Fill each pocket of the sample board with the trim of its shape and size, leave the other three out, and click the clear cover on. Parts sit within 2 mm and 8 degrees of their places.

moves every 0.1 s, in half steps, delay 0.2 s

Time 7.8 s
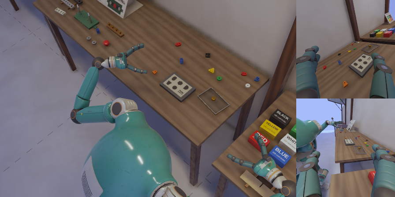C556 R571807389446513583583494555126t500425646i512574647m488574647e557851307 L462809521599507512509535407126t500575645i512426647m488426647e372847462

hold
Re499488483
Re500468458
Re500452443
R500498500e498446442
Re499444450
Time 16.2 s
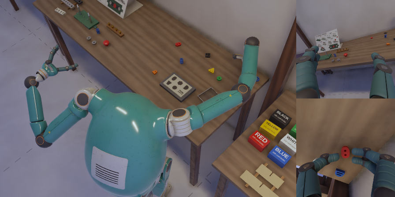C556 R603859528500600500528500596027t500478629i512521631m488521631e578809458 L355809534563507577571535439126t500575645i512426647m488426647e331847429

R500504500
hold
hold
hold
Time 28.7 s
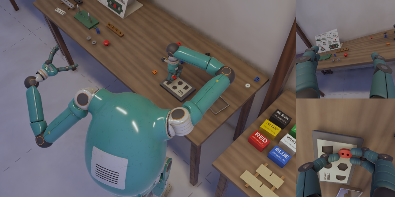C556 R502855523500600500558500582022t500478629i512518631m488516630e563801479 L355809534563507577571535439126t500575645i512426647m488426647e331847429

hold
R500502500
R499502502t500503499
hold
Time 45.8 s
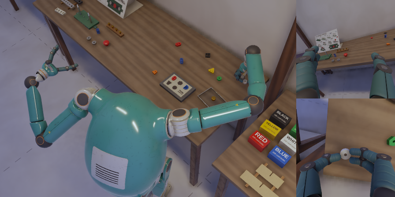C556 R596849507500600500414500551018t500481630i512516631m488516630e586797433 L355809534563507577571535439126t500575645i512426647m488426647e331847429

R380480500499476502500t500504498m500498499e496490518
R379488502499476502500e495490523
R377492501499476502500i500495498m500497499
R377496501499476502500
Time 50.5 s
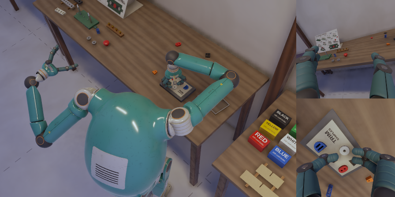C556 R500852508500600500401500486030t500475630i512523631m488522631e567803475 L355809534563507577571535439126t500575645i512426647m488426647e331847429

R436492576500470500500
R429502583500466500500e417494561
R430512581502466501500
R438520572502470501500
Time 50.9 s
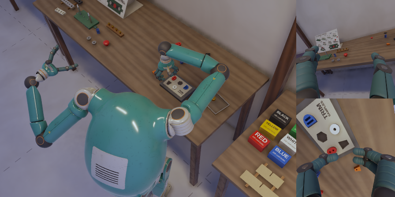C556 R490847521500600499405500469032t500475630i512524631m488524631e555801486 L355809534563507577571535439126t500575645i512426647m488426647e331847429

R452526557502476501500
R464530543502482501500
R476524527503490499500
R487518513503494499500
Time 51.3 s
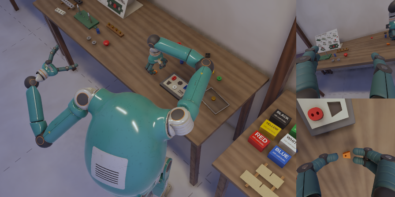C556 R477851536500600499414499449032t500475630i512524631m488524631e539803496 L355809534563507577571535439126t500575645i512426647m488426647e331847429

R497512505
R502508501
R500504500
R500502500
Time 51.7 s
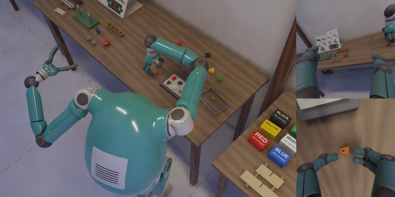C556 R473855540500600500417500444032t500475630i512524631m488524631e534805498 L355809534563507577571535439126t500575645i512426647m488426647e331847429

hold
hold
hold
R500508500
R502516501
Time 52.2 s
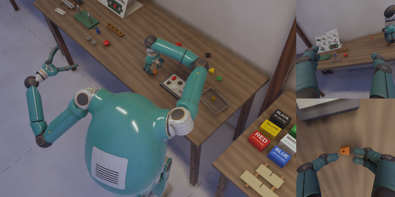C556 R473856540500600500417500444032t500475630i512524631m488524631e535805498 L355809534563507577571535439126t500575645i512426647m488426647e331847429

R501520503
R499518502
R500514500
R500510500
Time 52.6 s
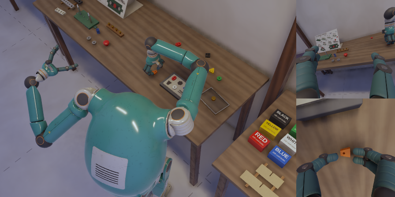C556 R474859541500600500417500444032t500475630i512524631m488524631e535807497 L355809534563507577571535439126t500575645i512426647m488426647e331847429

R500506500
R500504500
hold
hold
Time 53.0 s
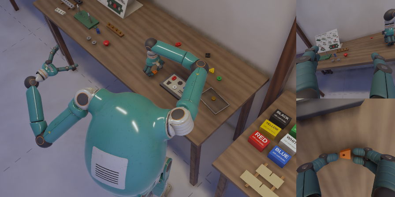C556 R474861541500600500417500444032t500475630i512524631m488524631e535808497 L355809534563507577571535439126t500575645i512426647m488426647e331847429

hold
Rt500507500i500494500m500495500
hold
Rm500495500
Ri500494500m500495500
Rt500497500i500499500m500495500
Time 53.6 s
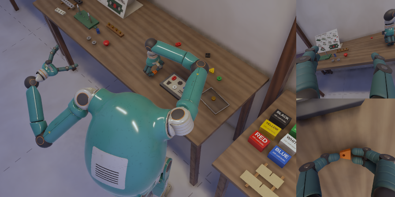C556 R474861541500600500417500444024t500479630i512520631m488521631e535808497 L355809534563507577571535439126t500575645i512426647m488426647e331847429

Rt500498499i500499499m500499500
Rt500501498i500499498m500500499
Ri500498498m500500498
R500498500t500504499i500496499m500497499
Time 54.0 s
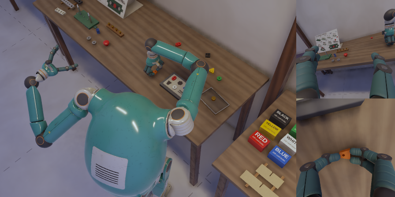C556 R474861541500600500417500444021t500479630i512517631m488516631e535808497 L355809534563507577571535439126t500575645i512426647m488426647e331847429

R500492500499502502500
R501482498499506502500
R503472495500514500500t500504498i500496499m500497499
R505466492498528499500t500505498
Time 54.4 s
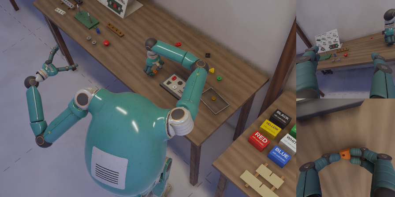C556 R474860541500600500417500444019t500480629i512516630m488516630e535808497 L355809534563507577571535439126t500575645i512426647m488426647e331847429

R511464486498548499500e512476496
R515470483500560500500e519478493
R516478482501566498500e522486490
R517484480498568499500e520488491
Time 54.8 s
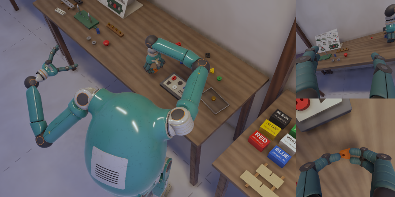C556 R475853539500600499407499464019t500480630i512516631m488516630e536804497 L355809534563507577571535439126t500575645i512426647m488426647e331847429

R515488479498568499500
R514490481500568500500
R514494481500568500500
R516494482500568500500
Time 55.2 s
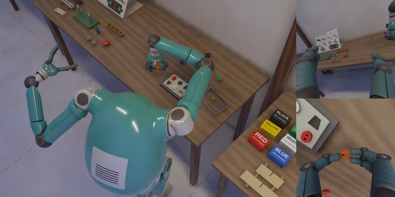C556 R478849535500600500401500513019t500480630i512516631m488516630e541801495 L355809534563507577571535439126t500575645i512426647m488426647e331847429

R516496482498568499500
R514498481498568499500
R515498479500568500500
R517498480500568500500e523492486
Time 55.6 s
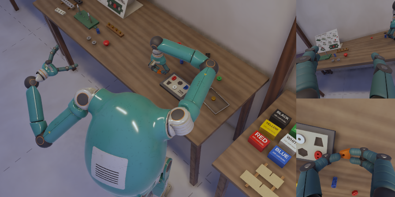C556 R482848530500600500419500559019t500480630i512516631m488516630e546801492 L355809534563507577571535439126t500575645i512426647m488426647e331847429

R516500482500568500500e520488487
R514500481498568499500
R515500479498568499500
R517502480500568500500
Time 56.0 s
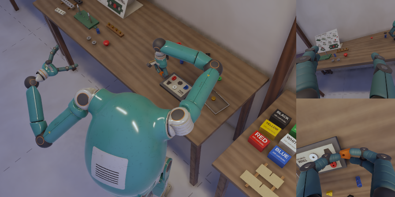C556 R485848526499600500458499591019t500480630i512516631m488516630e550800489 L355809534563507577571535439126t500575645i512426647m488426647e331847429

R516504482500568500500
R514504481498568499500
R514506481498568499500
R516508482501568498500
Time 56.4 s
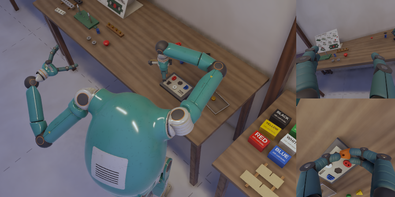C556 R489848522499600500508500600019t500480630i512516631m488516630e554799486 L355809534563507577571535439126t500575645i512426647m488426647e331847429

R517510480501568498500e521490482
R513512482500560500500e516496486
R510512487500546500500e511500490
R505514492500528500500
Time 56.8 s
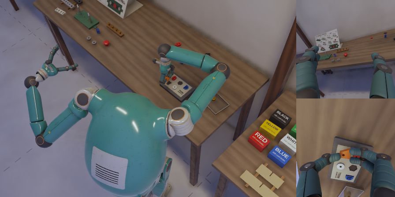C556 R492850517500600500555499584019t500480630i512516631m488516630e558799483 L355809534563507577571535439126t500575645i512426647m488426647e331847429

R502508497500512500500
R501506498500504500500
hold
R500502500
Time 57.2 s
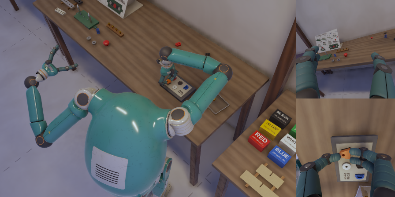C556 R493853515500600500573500568019t500480630i512516631m488516630e560799482 L355809534563507577571535439126t500575645i512426647m488426647e331847429

hold
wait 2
R502502501500502500500
hold
R502504501
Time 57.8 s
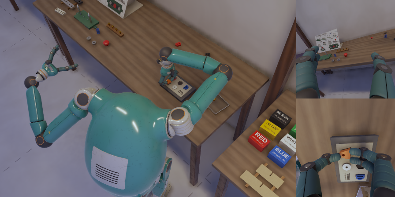C556 R493853516500600501573499568019t500480630i512516631m488516630e560799482 L355809534563507577571535439126t500575645i512426647m488426647e331847429

R502504501
R502504501
R500506500
R500506500
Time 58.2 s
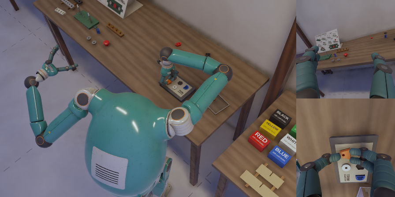C556 R494854516500600501574499567019t500480630i512516631m488516630e560800482 L355809534563507577571535439126t500575645i512426647m488426647e331847429

R501504498
R501504498
R501504498500502500500
R501504498
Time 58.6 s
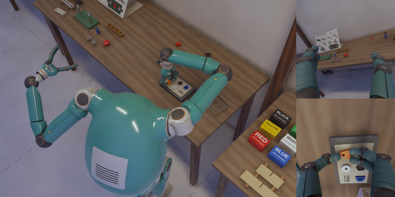C556 R494855516500600501574499567019t500480630i512516631m488516630e561800482 L355809534563507577571535439126t500575645i512426647m488426647e331847429

hold
R500502500
R500502500
R500502500
hold
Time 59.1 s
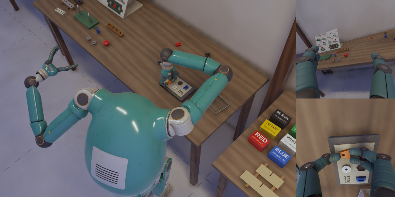C556 R494856515500600501575499567019t500480630i512516631m488516630e561801481 L355809534563507577571535439126t500575645i512426647m488426647e331847429

hold
Rt500502499i500498499m500498499
R500500500t500500501i500499500m500499500
R500496500t500498500i500502500m500502500
R500492500t500497500i500503500m500503500
R502486501t500494499i500507500m500507500
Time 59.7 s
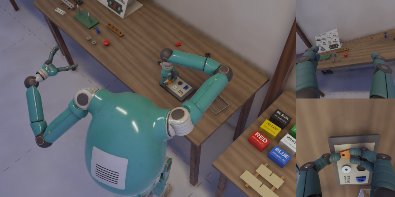C556 R494856515500600500575500567019t500480630i512516631m488516631e561801481 L355809534563507577571535439126t500575645i512426647m488426647e331847429

R508478503t500496500i500507500m500506500
R522470502
R538464503
R565466505500498500500m500501500
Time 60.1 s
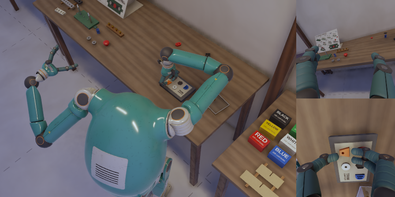C556 R495852516500600501575499567030t500475630i512522631m488522631e562798480 L355809534563507577571535439126t500575645i512426647m488426647e331847429

R587472507
R607482510
R616490511
R620496512498498499500
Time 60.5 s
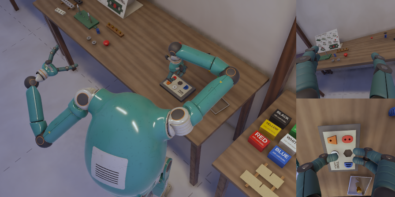C556 R508846517500600501574499567032t500475630i512524631m488523631e568796473 L355809534563507577571535439126t500575645i512426647m488426647e331847429

R621504510e534496441
R620510512e529494445
R620516512
R611522511500498500500
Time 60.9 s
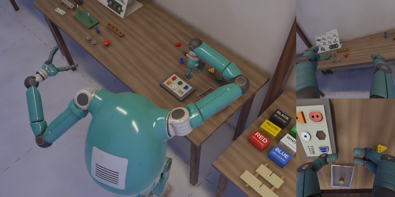C556 R533845519500600500573500568032t500475630i512524631m488523631e577796459 L355809534563507577571535439126t500575645i512426647m488426647e331847429

R601528509
R580532508
R560532507
R536528503
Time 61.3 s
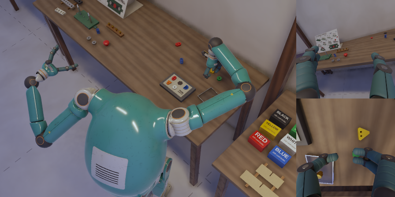C556 R560850522499600500573501568032t500475630i512524631m488523631e582798450 L355809534563507577571535439126t500575645i512426647m488426647e331847429

R518520502
R507512500
R500508500
hold
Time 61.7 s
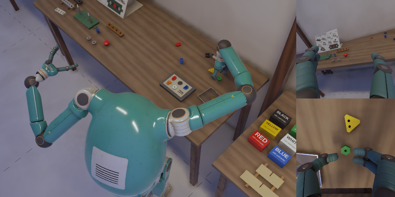C556 R567855522500600500573500569032t500475630i512524631m488523631e582800449 L355809534563507577571535439126t500575645i512426647m488426647e331847429

R500502500
hold
hold
hold
R500506500
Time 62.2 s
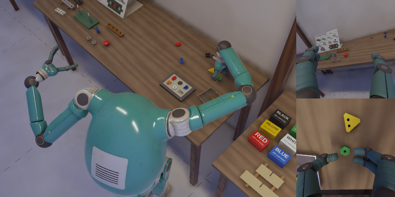C556 R567856522500600500573500569032t500475630i512524631m488523631e582800449 L355809534563507577571535439126t500575645i512426647m488426647e331847429

R500514500
R498520499
R498520499500502500500
R500516500
R500510500
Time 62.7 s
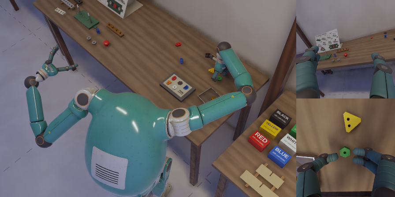C556 R567858522500600500573500569032t500475630i512524631m488523631e582801449 L355809534563507577571535439126t500575645i512426647m488426647e331847429

R500506500
hold
hold
hold
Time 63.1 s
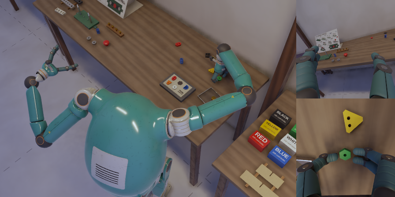C556 R567861522500600500573500568032t500475630i512524631m488523631e582802449 L355809534563507577571535439126t500575645i512426647m488426647e331847429

Rt500506500i500494500m500495500
hold
Rm500495500
Rt500503500i500494500m500495500
Ri500494500m500495500
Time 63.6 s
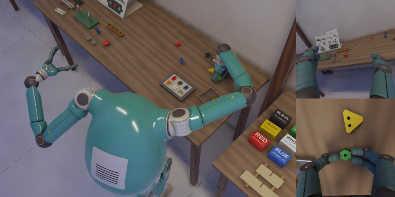C556 R567861522500600500573500568022t500480630i512519631m488519631e582802449 L355809534563507577571535439126t500575645i512426647m488426647e331847429

Rt500498499i500499499m500499500
Rt500501498i500498498m500499499
Rt500502497m500499498
R500500500
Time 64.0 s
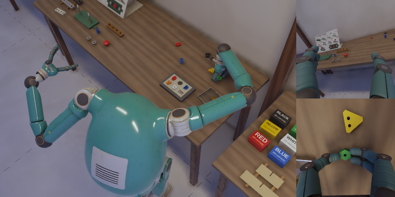C556 R567861522500600500573500568021t500479630i512517631m488517631e582802449 L355809534563507577571535439126t500575645i512426647m488426647e331847429

R500494500t500504499i500496499m500497499
R498484499m500496499
R496474500
R487464499500504500500i500496498
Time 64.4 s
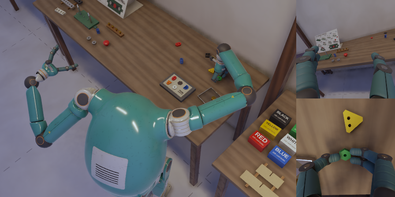C556 R567860522500600500573500568020t500480629i512517631m488517630e582802449 L355809534563507577571535439126t500575645i512426647m488426647e331847429

R472456496500508500500
R448454493500514500500e496476507
R422458489500520500500e493474515
R404470487500526500500
